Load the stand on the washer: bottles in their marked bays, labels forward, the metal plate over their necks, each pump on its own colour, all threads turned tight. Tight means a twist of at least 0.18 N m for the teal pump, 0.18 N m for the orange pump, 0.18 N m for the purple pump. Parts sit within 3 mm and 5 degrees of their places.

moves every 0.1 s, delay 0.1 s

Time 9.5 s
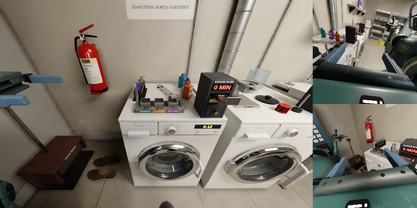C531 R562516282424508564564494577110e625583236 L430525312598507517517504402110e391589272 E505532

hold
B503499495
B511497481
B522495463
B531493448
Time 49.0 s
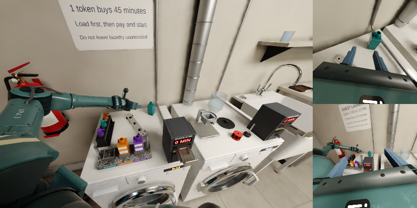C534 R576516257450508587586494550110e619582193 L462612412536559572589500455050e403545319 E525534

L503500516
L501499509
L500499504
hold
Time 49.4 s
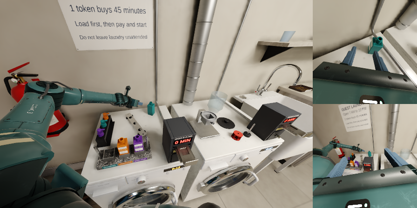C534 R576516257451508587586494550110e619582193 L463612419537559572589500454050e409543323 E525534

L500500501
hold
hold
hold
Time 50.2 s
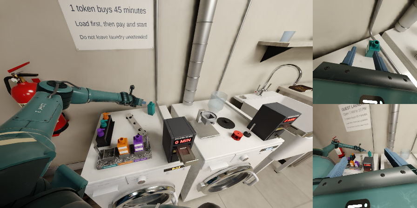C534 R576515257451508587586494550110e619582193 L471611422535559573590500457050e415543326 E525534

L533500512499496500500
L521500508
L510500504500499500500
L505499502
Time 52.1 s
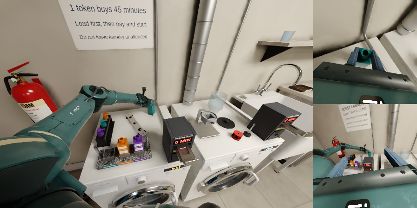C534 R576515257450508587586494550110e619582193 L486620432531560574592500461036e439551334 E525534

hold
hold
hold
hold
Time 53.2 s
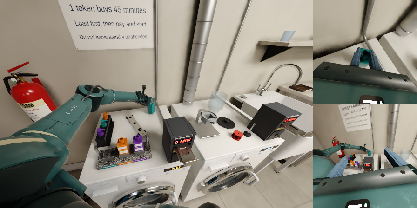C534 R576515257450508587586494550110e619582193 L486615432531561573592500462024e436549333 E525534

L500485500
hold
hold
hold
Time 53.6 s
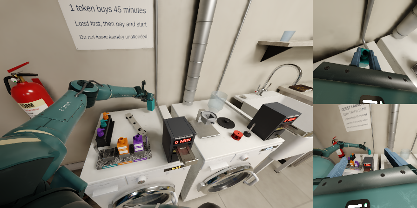C534 R576515257450508587586494550110e619582193 L486608432531561573592500461024e433546333 E525534

hold
B495496500
B486489500
B477482500
B469476500
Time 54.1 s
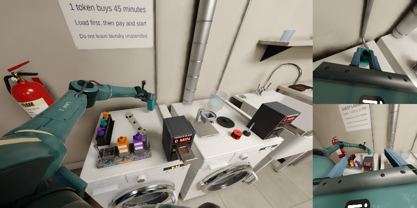C534 R576515257450508586586494550110e620582192 L486609432531561573592500461024e434546332 E525534

B463471500
B459468500
B458467500
B460468500
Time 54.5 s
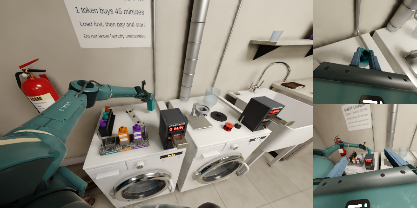C534 R576515257450508587586494550110e620582189 L486609432531560573592500461024e434546330 E525534

B464472500
B469476500
B477483500
B486489500
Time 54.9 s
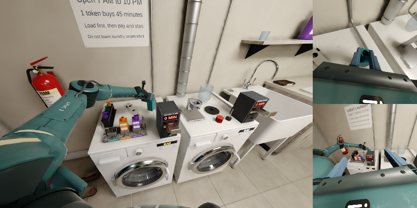C534 R576515257450508587586494550110e619582193 L486608433531560574592500461024e433546333 E525534

hold
hold
hold
hold
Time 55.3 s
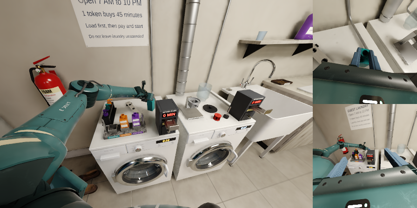C534 R576515257451508587586494550110e619582193 L486608432531560573592500461024e433546333 E525534

hold
hold
hold
hold
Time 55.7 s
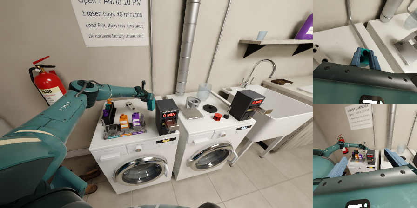C534 R576515257450508587586494550110e619582193 L486608432531560573592500461024e433546333 E525534

hold
L497485500500495500500
L491470500500490500500
L475459498501482500500
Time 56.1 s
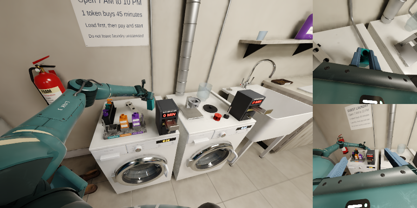C534 R576515257450508587586494550110e619582192 L485604432527561575594500466024e433545333 E525534

L457460496501474500500
L444470494501467499500
L440483491501463499500e488489495
L443492486501462500500
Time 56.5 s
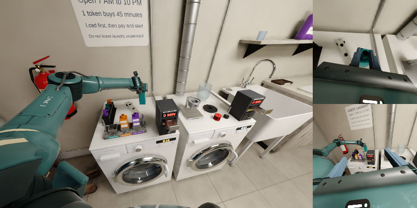C534 R576515257450508587586494550110e620582193 L466591430495561579600499506024e424538330 E525534

L448495480500461500500
L453497475500461500500
L456498472500461500500
L459500469500462500500
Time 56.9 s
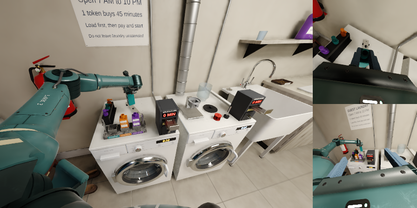C534 R576515257450508587586494550110e620581193 L444588420453560564580499560024e423535330 E525534

L462502465500462500500
L464504460500461500500e508501503
L466507455500461500500
L471514448500463500500
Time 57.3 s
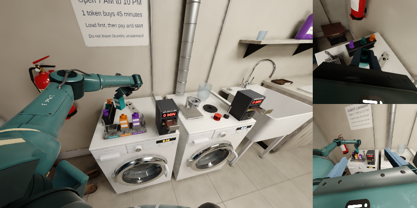C534 R576515257450508587586494550110e620582193 L428589405426560528535499594024e426536331 E525534

L477523442499465500500
L487527446499472500500
L497526455499479500500
L502520468499486500500
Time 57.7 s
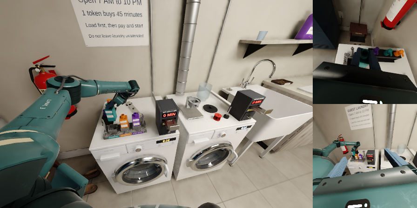C534 R576515257450508587586494550110e620582193 L420598382421561492490499599024e422541330 E525534

L502514480499491500500e500502501
L501508489e501498501
L501503495500498500500e501498501
Le501499501
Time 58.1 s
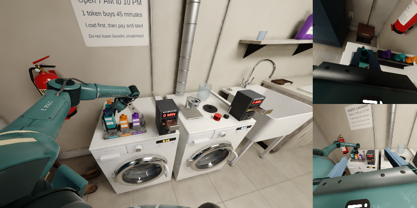C534 R576515257450508587586494550110e619582193 L421603374422560483478500598024e421543329 E525534

hold
L501500500
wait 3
L500501500499500500500
L500503501499500499500
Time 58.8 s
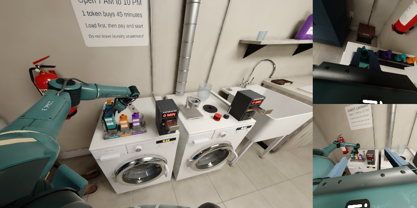C534 R576516257450508587586494550110e619582193 L421604374422561482478500597024e421543329 E525534

L500504502499499499500
L501505501499499499500
L501505500
L500505500
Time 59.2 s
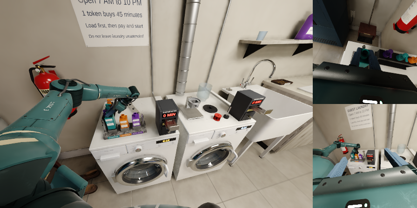C534 R576516257450508587586494550110e619582193 L421605375423561481477501597024e422544330 E525534

L500505500
L500505500
L500505500
L500505500
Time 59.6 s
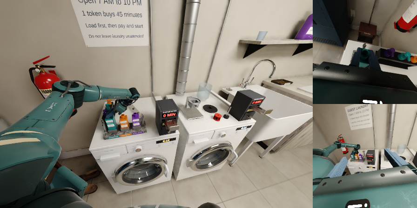C534 R576516257450508587586494550110e619582193 L421608375424561481477502597024e423545330 E525534

L500505500
L500505500
L500505500
L500505500
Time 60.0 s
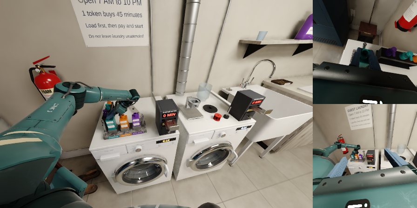C534 R576516257450508587586494550110e619582193 L421611375424561480477502597024e423546330 E525534

L501505500
L501505500
L500505500
L500503500
